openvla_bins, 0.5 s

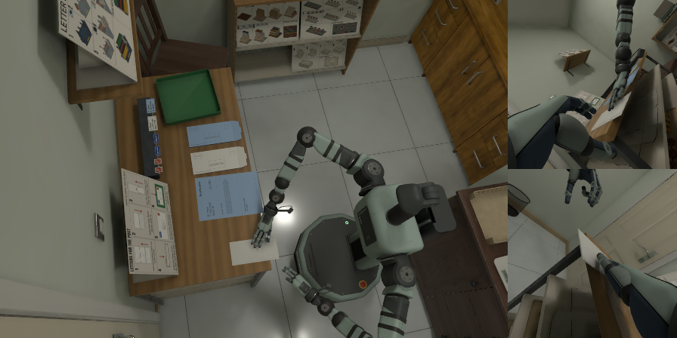R 44 297 1832, -19 58 79, -37 70 -61, 26, tips 47 87 63, 22 121 81, 3 130 84, -15 122 82. L 153 453 1698, -54 -15 83, 53 71 47, 58, tips 13 -4 106, 20 -75 105, 5 -75 105, -8 -33 55. Base. Camera 2589, 7 -37 -93

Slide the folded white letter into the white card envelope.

128 128 128 128 128 128 70 128 128 128 128 128 128 128 127 130 129 128 128 134 99 162 199 66 179 98 128 116 128 128 137 128 128 136 128 128 128 128 128 128 128
